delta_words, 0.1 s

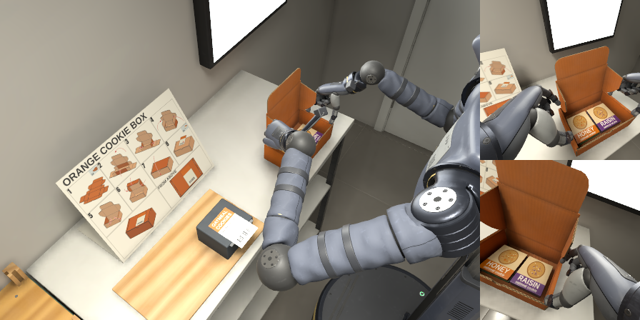R 253 1027 1032, -23 94 -26, -79 -2 61, 51, tips 17 1 125, 15 90 125, 6 44 72, -10 41 64, -22 40 58. L 122 944 852, 28 86 43, 74 9 -67, 40, tips 15 -9 125, 15 -84 125, 6 -44 74, -10 -40 66, -21 -39 59. Base. Camera 1962, -1 78 63, 100 2 0

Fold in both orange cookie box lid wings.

R down 9 tipnear 1 tipright 1 open 1t498500500i499501500m500500500r500500500l500500500 L left 17 up 45 away 19 tipnear 2 ccw 3 tipright 3 close 10t500493500i500510500m500500500r500500500l500500500 B500500500
